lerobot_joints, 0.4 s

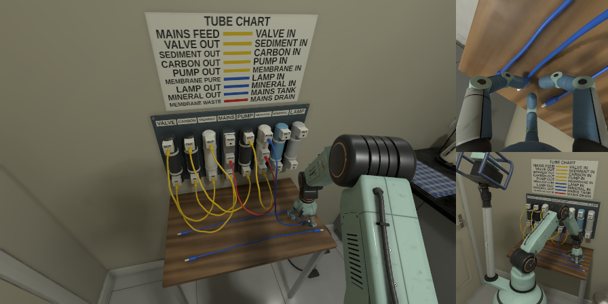R joints 20 42 98 -8 34 -27, 463 -208 826, -4 -11 -99, 97 25 -7, 26, tips 0 -21 132, 18 10 133, -18 10 133. Torso joints 281. Base. Head -8 36. Camera 59 198 1547, 80 -11 -59, -14 -99 0
{"j1.pos": 19.8, "j2.pos": 42.0, "j3.pos": 97.6, "j4.pos": -8.0, "j5.pos": 33.6, "j6.pos": -27.4, "grip.pos": 18, "thumb_x.pos": 0.0, "thumb_y.pos": -20.5, "thumb_z.pos": 132.4, "index_x.pos": 18.0, "index_y.pos": 10.3, "index_z.pos": 132.7, "middle_x.pos": -18.3, "middle_y.pos": 10.2, "middle_z.pos": 132.9, "t1.pos": 280.8, "forward.pos": 0.0, "left.pos": 0.0, "turn_left.pos": 0.0, "pan.pos": -8.1, "tilt.pos": 36.0}

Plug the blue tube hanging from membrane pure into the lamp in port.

{"j1.pos": 19.8, "j2.pos": 44.2, "j3.pos": 97.8, "j4.pos": -7.3, "j5.pos": 31.2, "j6.pos": -27.8, "grip.pos": 18, "thumb_x.pos": 0.0, "thumb_y.pos": -20.7, "thumb_z.pos": 132.6, "index_x.pos": 18.3, "index_y.pos": 10.3, "index_z.pos": 132.9, "middle_x.pos": -18.6, "middle_y.pos": 10.3, "middle_z.pos": 133.0, "t1.pos": 280.8, "forward.pos": 0.0, "left.pos": 0.0, "turn_left.pos": 0.0, "pan.pos": -8.0, "tilt.pos": 36.0}
